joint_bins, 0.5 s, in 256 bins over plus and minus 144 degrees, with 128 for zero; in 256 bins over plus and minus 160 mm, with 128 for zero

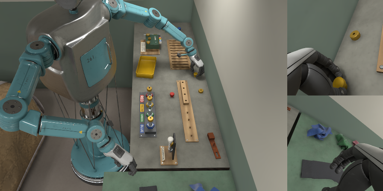R joints 87 67 -106 103 51 -43 55, 509 -360 202, 0 0 -100, 100 0 0, 42, tips 15 18 124, 24 75 126, 7 76 125. L joints 47 56 -77 42 132 -25 -57, 485 541 28, 0 0 -100, -99 14 0, 20, tips 15 -27 124, 24 -61 126, 7 -63 125. Torso joints 420. Base. Camera 843 -773 1139, -36 61 -71, 87 50 -1

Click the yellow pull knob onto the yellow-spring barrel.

128 128 128 128 128 128 128 112 128 128 128 128 128 128 128 128 128 147 139 100 156 105 140 164 12 129 125 125 127 130 126 128 130 126 128 128 128 128
